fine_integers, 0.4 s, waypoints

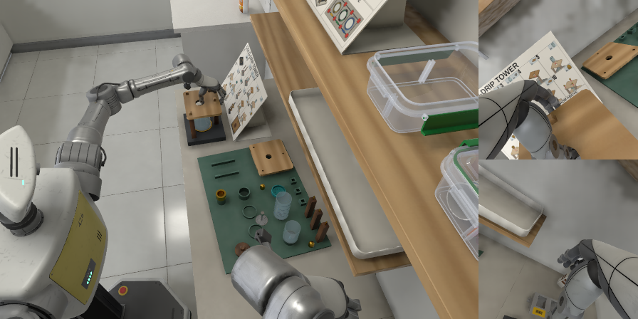R 657 -170 529, 0 0 -100, 100 0 0, 104, tips 9 -10 133, 25 112 135, 7 113 135, -11 113 131. L 401 815 175, 0 0 -100, -98 -18 0, 63, tips 12 -10 134, 25 -90 135, 7 -90 135, -11 -47 60. Base. Camera 510 -342 1200, 1 62 -78, 100 -1 0
65725,-16978,52902,-22206,-22214,40,10370,876,-995,13308,2490,11224,13492,653,11268,13535,-1138,11307,13135,40057,81486,17510,24145,-20069,-25,6339,1199,-1031,13389,2540,-8997,13535,716,-8983,13508,-1072,-4690,6016,0,0,0

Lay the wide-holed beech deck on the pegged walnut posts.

65734,-16968,52899,-22199,-22207,41,10370,877,-993,13308,2491,11222,13493,655,11266,13535,-1140,11305,13136,40000,81508,17548,24111,-20044,33,6421,1194,-898,13389,2556,-9110,13541,719,-9092,13511,-1071,-4698,6018,-9,20,0
